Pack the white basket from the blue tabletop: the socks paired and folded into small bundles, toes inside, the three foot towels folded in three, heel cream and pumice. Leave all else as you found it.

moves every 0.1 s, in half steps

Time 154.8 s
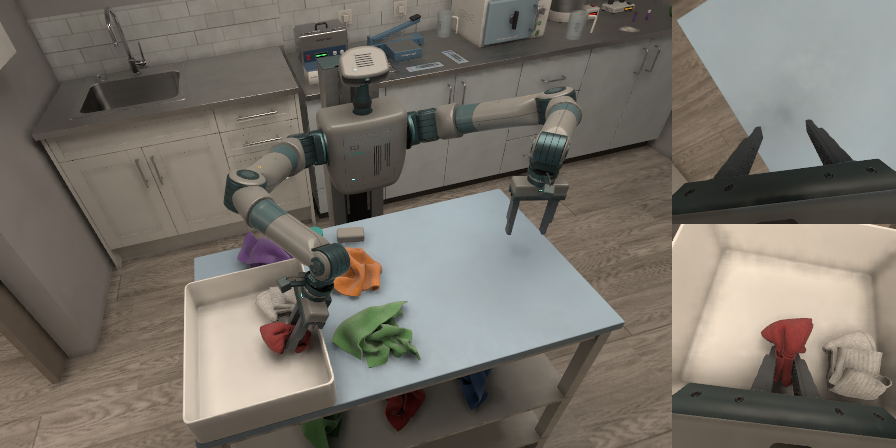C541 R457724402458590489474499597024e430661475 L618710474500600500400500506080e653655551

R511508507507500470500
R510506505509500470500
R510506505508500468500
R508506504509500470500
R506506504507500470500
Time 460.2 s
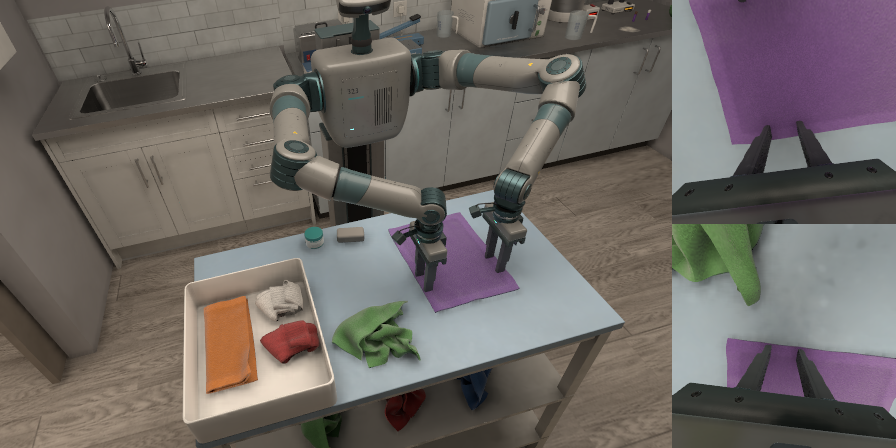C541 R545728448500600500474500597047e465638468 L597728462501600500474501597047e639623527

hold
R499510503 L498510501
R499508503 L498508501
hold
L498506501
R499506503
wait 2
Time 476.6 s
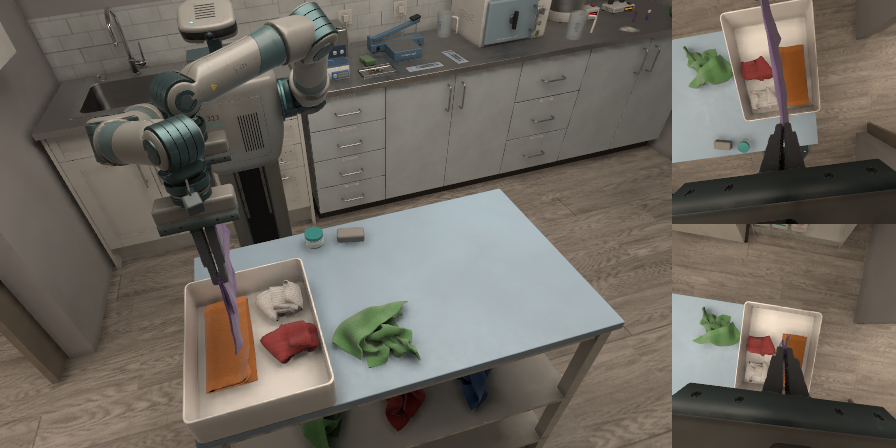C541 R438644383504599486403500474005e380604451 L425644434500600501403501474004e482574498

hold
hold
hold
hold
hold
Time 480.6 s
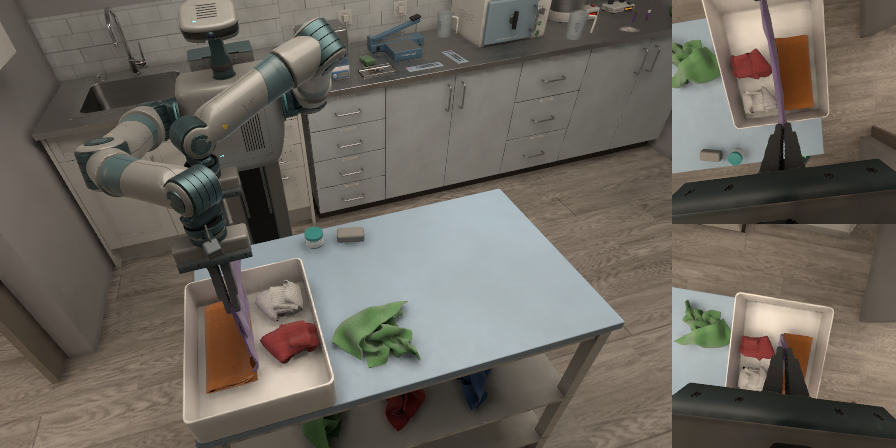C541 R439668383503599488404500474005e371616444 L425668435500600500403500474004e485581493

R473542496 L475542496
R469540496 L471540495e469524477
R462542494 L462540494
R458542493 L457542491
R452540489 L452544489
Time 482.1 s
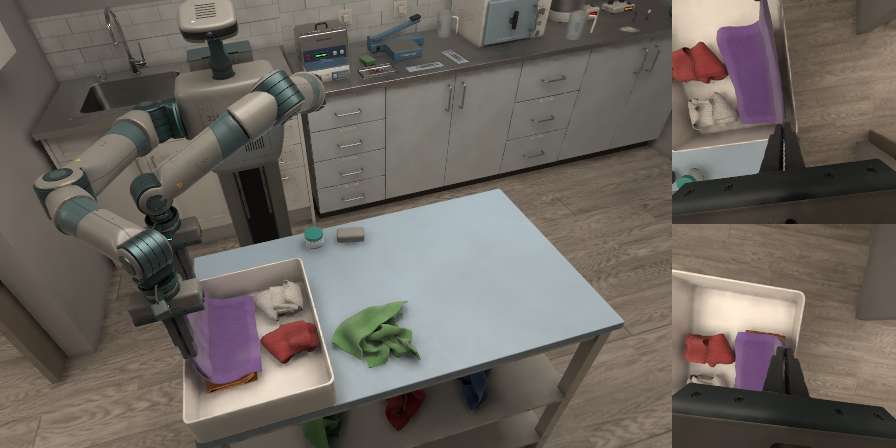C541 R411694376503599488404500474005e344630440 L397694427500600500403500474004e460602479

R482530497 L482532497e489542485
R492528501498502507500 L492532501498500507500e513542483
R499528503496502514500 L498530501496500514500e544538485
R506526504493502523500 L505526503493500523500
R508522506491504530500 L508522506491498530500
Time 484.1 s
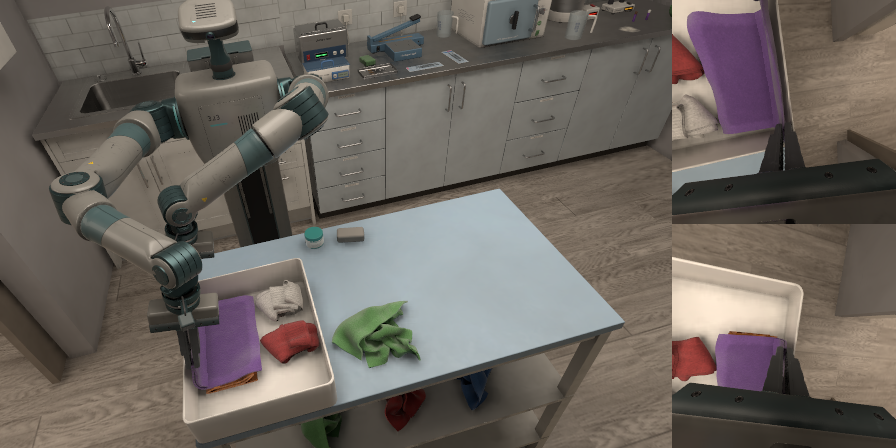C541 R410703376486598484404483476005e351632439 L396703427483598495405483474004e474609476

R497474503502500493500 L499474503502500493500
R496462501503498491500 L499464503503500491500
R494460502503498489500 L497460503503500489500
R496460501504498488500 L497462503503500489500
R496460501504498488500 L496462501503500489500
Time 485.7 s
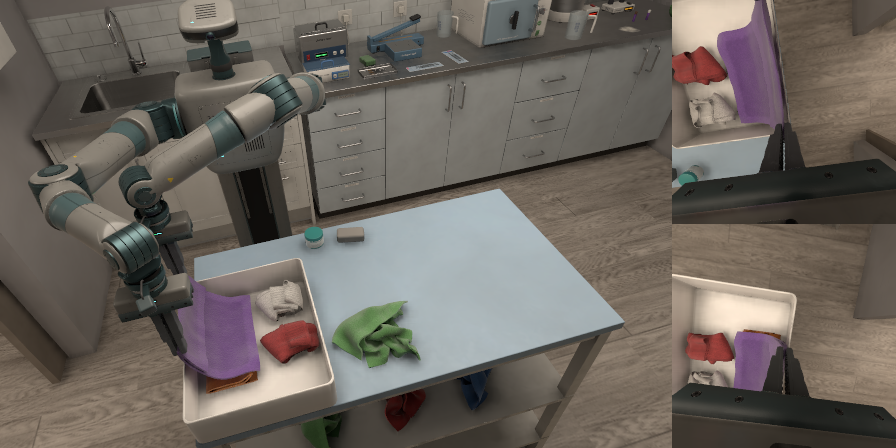C541 R408688375503599489403500474005e343627440 L394688426500600500403500474004e459602479

hold
R499498504 L499498504
hold
hold
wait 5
R501490504 L501494504
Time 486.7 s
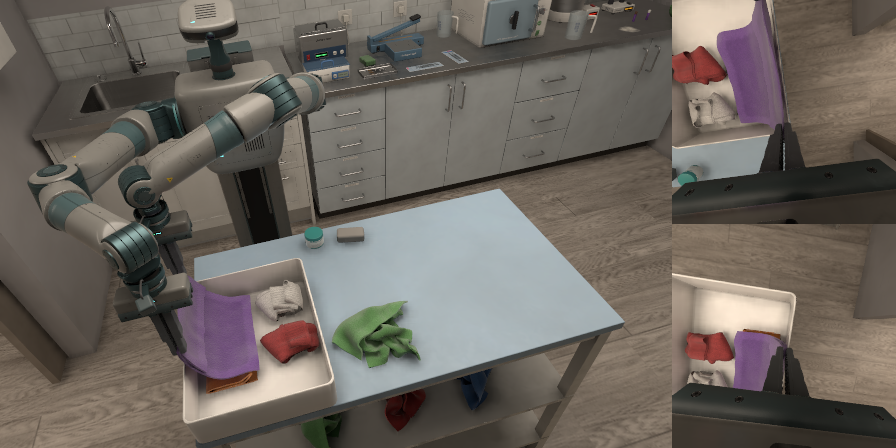C541 R407688375503599489403500474005e342628440 L394688427500600500403500474004e459603479

R501482504 L503490503
R503476503498498501500 L503486503
R503474503 L503484503
R503474501 L501482504
R501476502 L501484504500498500500
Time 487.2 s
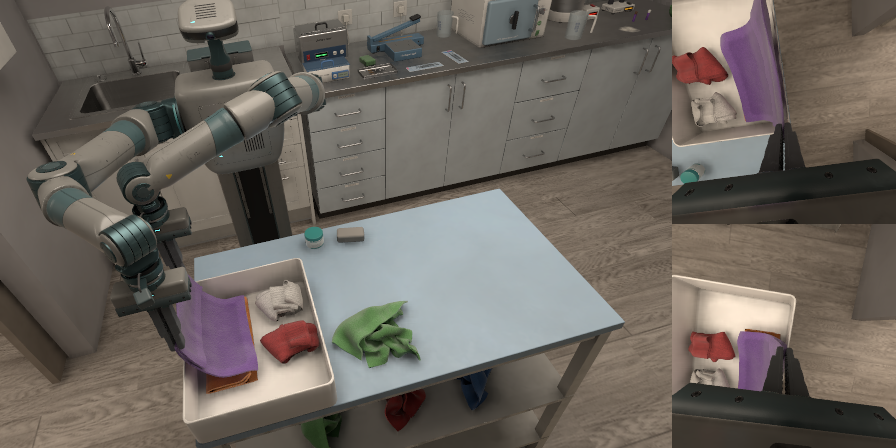C541 R408684375503599488404500473005e343626441 L394685427500600500403500474004e459602479

R501482502 L501488504
hold
hold
hold
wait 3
R501520504 L503516503
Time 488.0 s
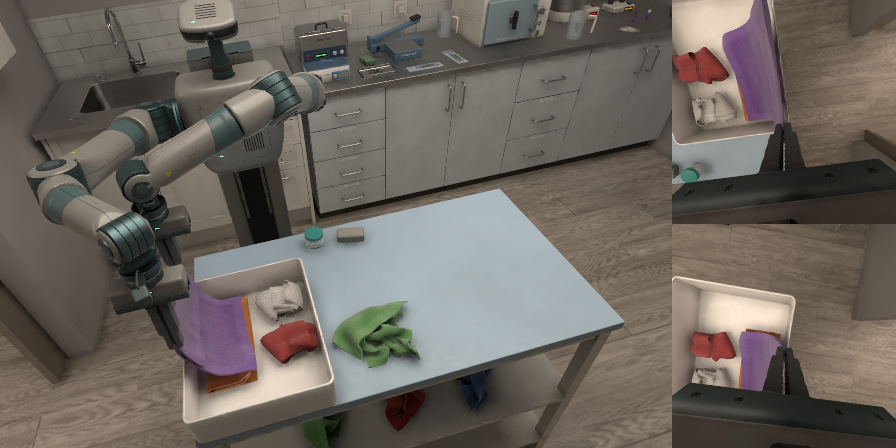C541 R408682375503599488404500473005e343625441 L394684427500600500404500473004e459601480

R503542503 L503534501499500498500
R503560503 L503548501
R503560501 L501550502e494528489
R503552501 L501546504e495526491
R501544504 L504538505e497522492
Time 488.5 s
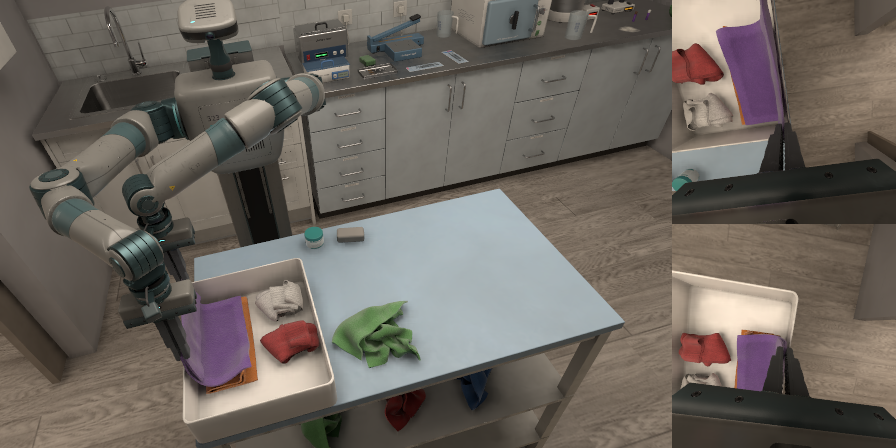C541 R408694375503599488404500473005e342630440 L394694426500600500404500474004e459605478

R504536505497502505500 L506534504497500505500e514522491
R506530504495502510500 L506530504497500511500e534518493
R508526504494504519500 L508526504496500518500
R510520505493504523500 L510520505494500525500
R515514506492504528500 L515512506492500528500
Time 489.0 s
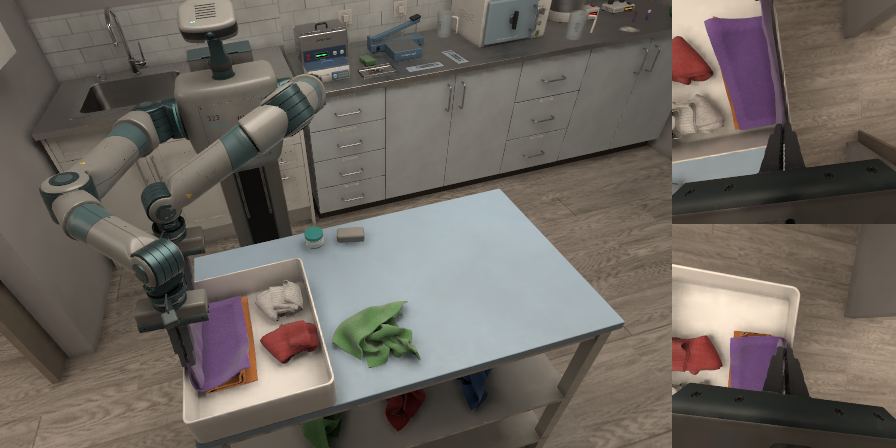C541 R409700375493599485404489476005e347632439 L395700427490599497404490474004e466607477

R520506508491504528500 L520506508492500528500
R529504511491504528500 L527502510493500530500
R534500514491504528500 L534502512493500530500
R538502513491504528500 L539502515493500530500
R538502513490504527500 L540502514493500530500
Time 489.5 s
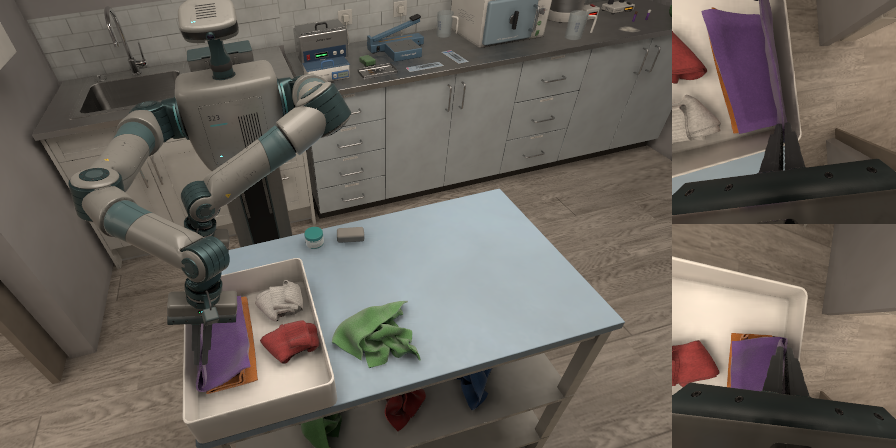C541 R415701377473594480407469480005e362631440 L401701428471595492408469475004e486609478

R536504513489502525500 L538504513492500528500e596524516
R532504513489502525500 L534506512492500526500e588528517
R529508511489502523500 L529508511494500525500
R527510510488504521500 L527510512495500523500
R527512510490504520500 L527512510495500523500
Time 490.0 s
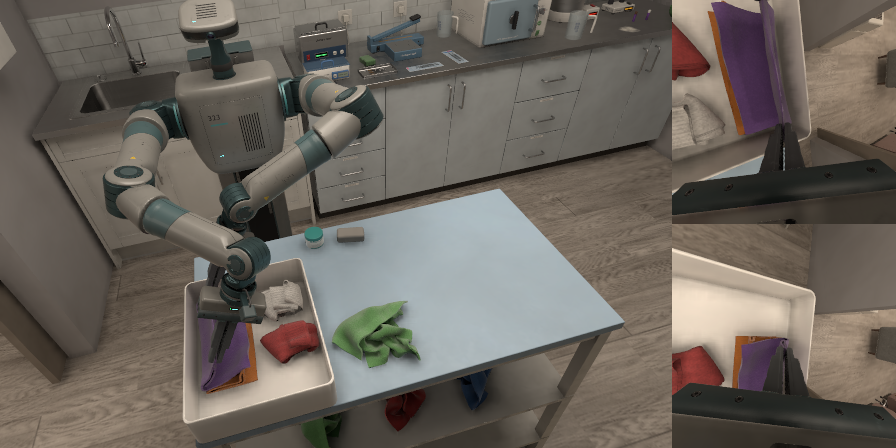C541 R422703379458587474413453484005e378633442 L408703430454588488415453477004e505614482

R527514510489504518500 L527514510494502521500
R525514511489504518500 L524514509494500521500
R524516509489502518500 L525516511494500519500
R522516509491502516500 L524516509494500519500
R522518509491502516500 L522518509495500516500
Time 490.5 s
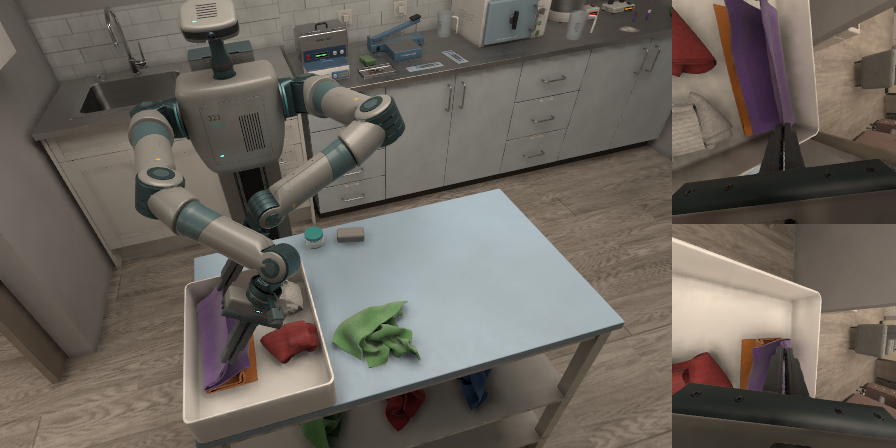C541 R427707380446579470420441490005e391637446 L413707432443580484422440479004e518622485

R522520508492504513500 L522520508495500516500
R520520508492504513500 L518522509496500514500
R515520508493502511500 L517522507496500514500
R513520508493502511500 L515522508497500511500
R511518507492502509500 L513522506497500509500e522542509
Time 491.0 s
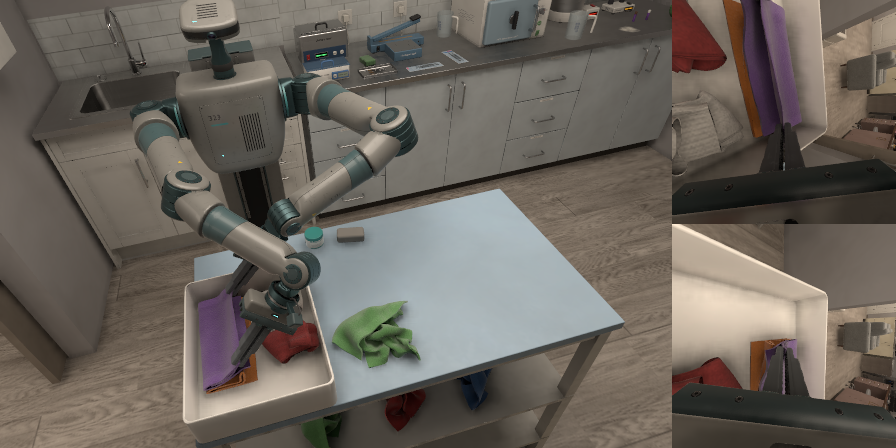C541 R431711381439572467425434495005e403644451 L417711433435574482428433480004e527632489

R511520507494502508500 L511524507497500509500
R511520507496502506500 L510526505
R508520506496500506500 L508526506498500507500
R504514505
hold
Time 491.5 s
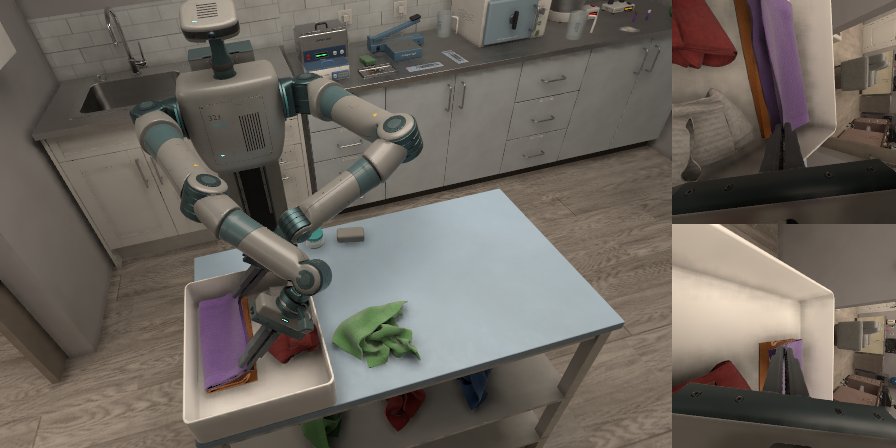C541 R434715381436569466428431497005e411650456 L420716433432571481432429481004e530638491

hold
hold
L497500503
hold
R495498504 L496500501
R491498503 L494500500
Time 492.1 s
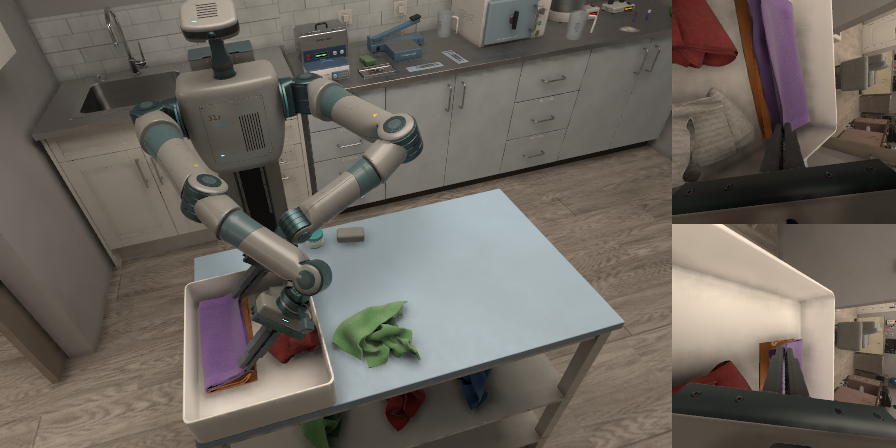C541 R434716382436568466428431497005e411650457 L420717433432571481432429481004e531638491

hold
hold
hold
hold
R491494505502502499507 L492494503498500501510
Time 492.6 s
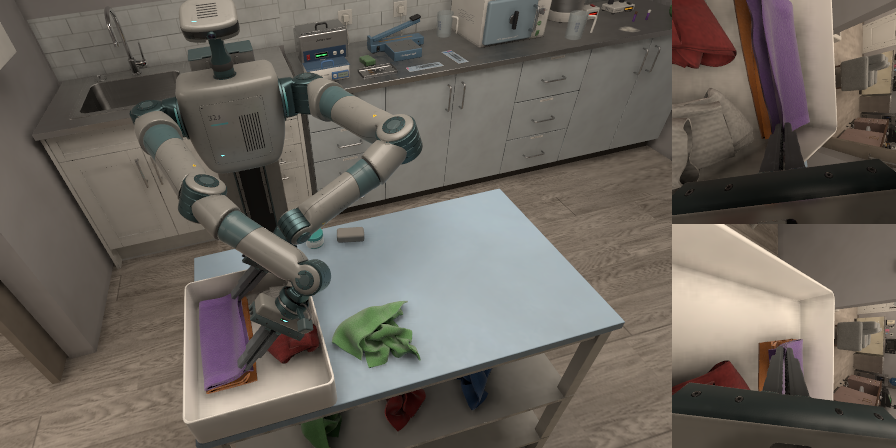C541 R433716381436569466428431497005e410650456 L419717433432571481432429481004e530639491

R485492505502502499519 L485492501498500501520
R482488504 L484488501
R487486504501500497520 L488486502
R500482506501498496500 L501482504503500495500
R513480508501498489500 L515482508503500491500
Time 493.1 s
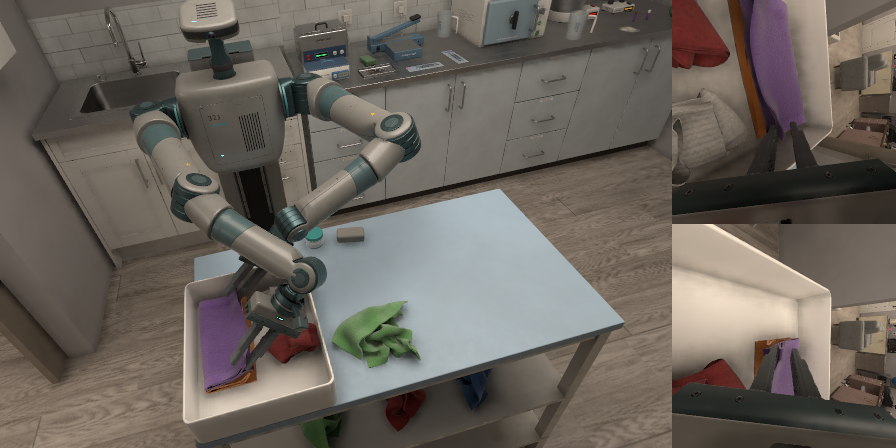C541 R432714382437570466427432496025e407647454 L418715433433571481431430481024e529637490

R524478509501496483500 L527478510505500484500
R528474509503494478500 L529476511505500477503
R524466509508494472500 L524466509508500472500e470424493
R517460507511492469504 L515458508510500467500e453416486
R511450507516492465500 L508448506511500463500e435406482
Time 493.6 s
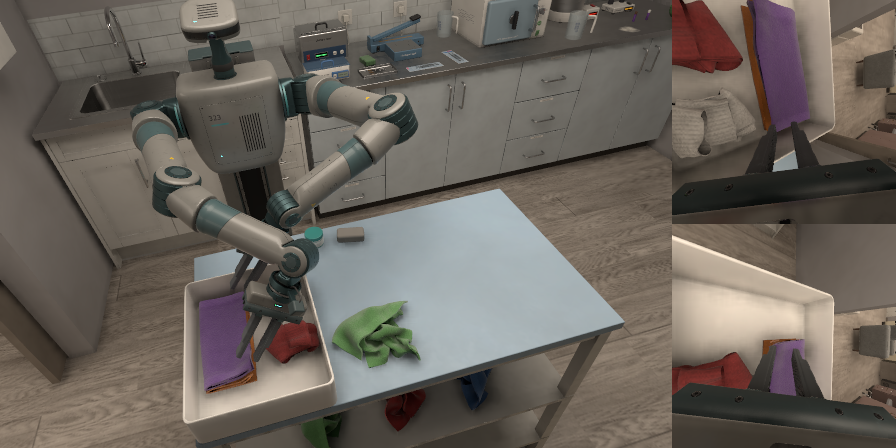C541 R437708383451581467416446491029e399639450 L423709435446583485420444478027e526624490

R506444506519492462500 L506438504511500458503
R506438504521492461500 L506436504511500458500
R501440504521492461503 L509436503511500458500
R497442503520492464500 L521440499510500461500
R491446503516494465500 L539442491508500461503
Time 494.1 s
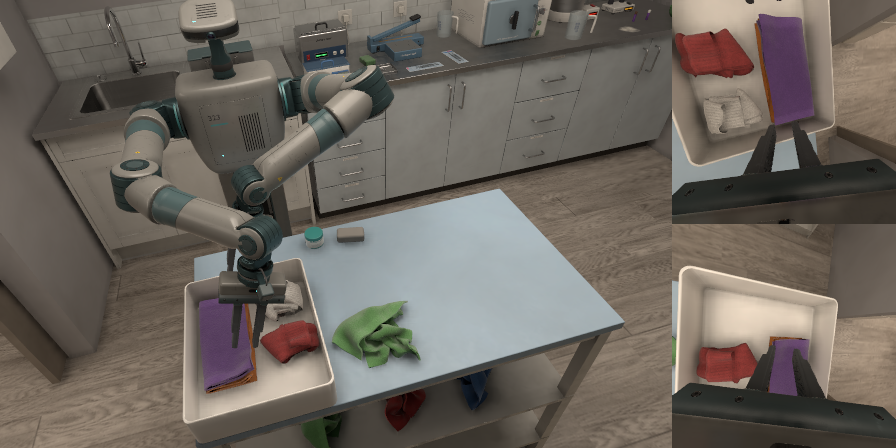C541 R438696383476594477406471480032e383630444 L426696435472596492408471475033e511605488

R482446504514494466500 L565444480504500463500
R474448504515494468503 L587444471503500463500e471458508
R466450505513494470500 L609448461501500466500e485464511
R461454504512496473500 L621452453500498468503e496474512
R462460506509498478500 L626462449498498475500e510488511
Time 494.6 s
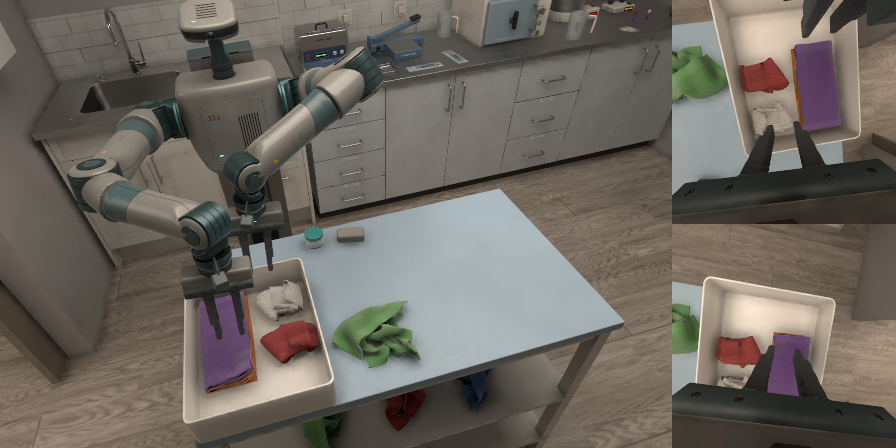C541 R432686384498599485403494475035e364626441 L445686427495600493403494475036e506596490

R465466508509498484500 L626472447496498480500e523500511
R471472508 L622484449494500487500e533510510
R473476509506500498500 L616494451491500492500
R476480510504500501500 L612502450490500495500
R477484512 L609506449488500496500
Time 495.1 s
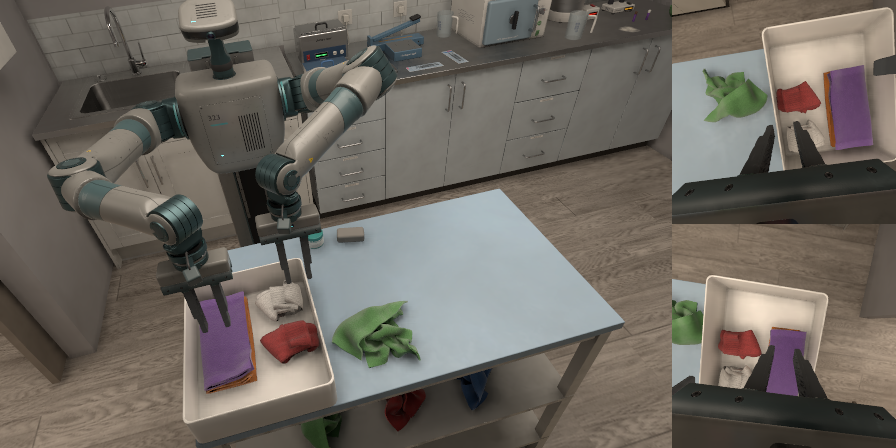C541 R426681385503599490403500474035e354624440 L469683416502599489403499474036e513597493

R477486512504500501500 L611512446488500496500
R477488512 L610516444488500496500e534538501
R477488512 L612526444488498496500e529540499
R479492513503500501500 L606530446488500496500e524542496
R485494511 L576522462
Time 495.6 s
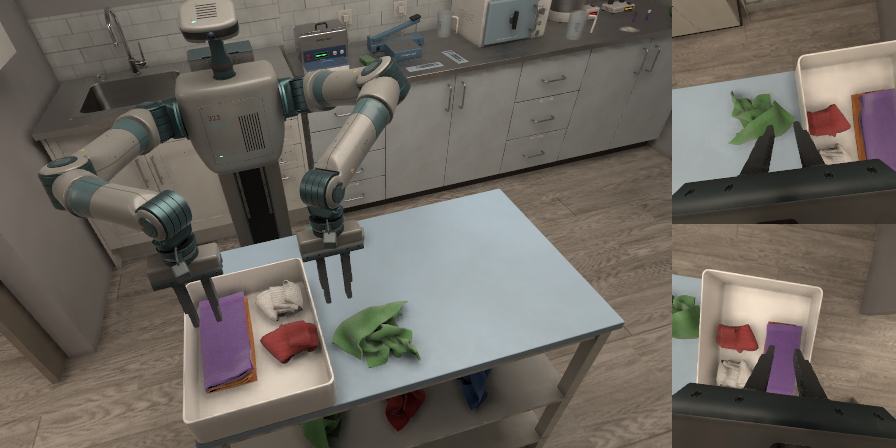C541 R422679387503600492403501474035e350623441 L492688404505598481403500474036e521603494

hold
L513502496
hold
hold
hold
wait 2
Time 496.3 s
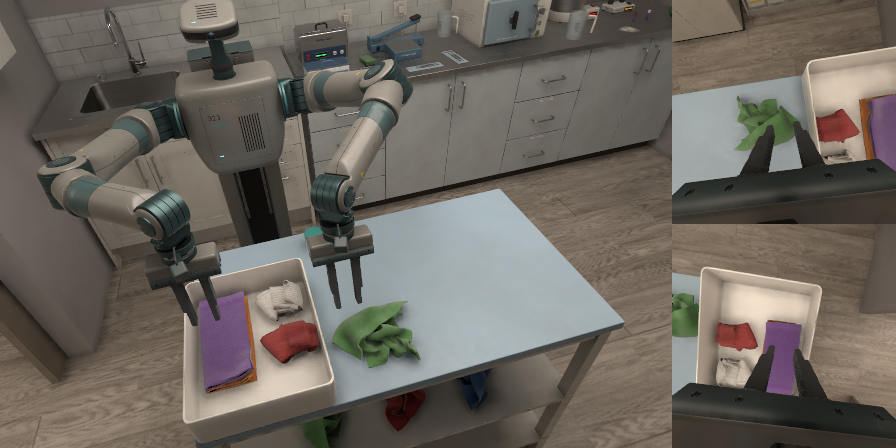C541 R421679387502600492403500474035e349623441 L495689402505598480403500474036e522605494

R503498501 L498496501
hold
hold
hold
L508514491500488500500
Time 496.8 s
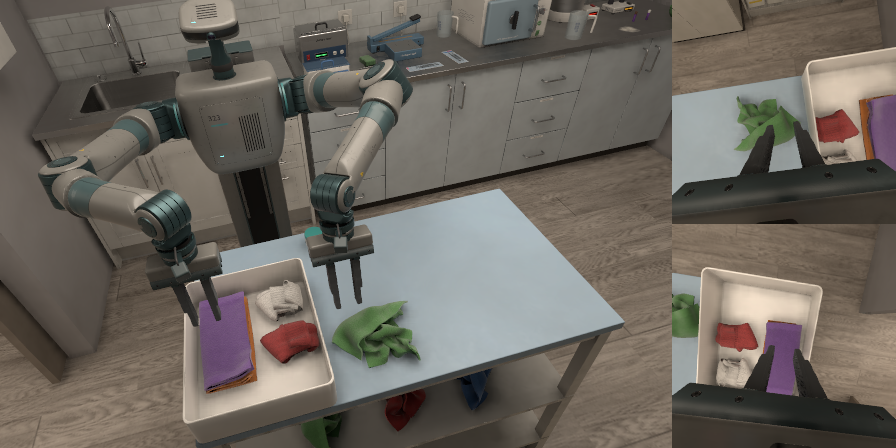C541 R421679387502600492403500474035e350623441 L495689402505598480403500474036e522605494

L516528480502476499500
L522542472503468497500
L523548467503466497500
L523548467503464497500
R499498504 L523548467503464497500e457568453
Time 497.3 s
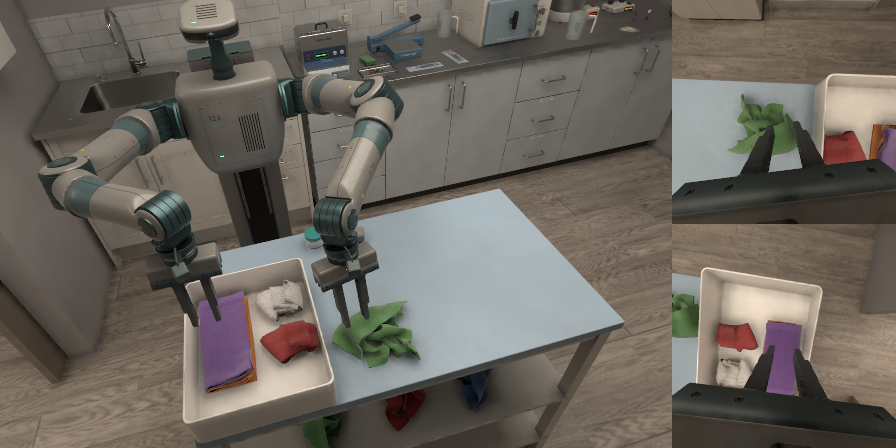C541 R421679387502600492403500474035e350623441 L499698395511598484412502453036e516612488

L525546466503464497500e456574458
L525548468504466499500e449576454
L525548466504466499500
L523546469504466499500
L515532480501476497500
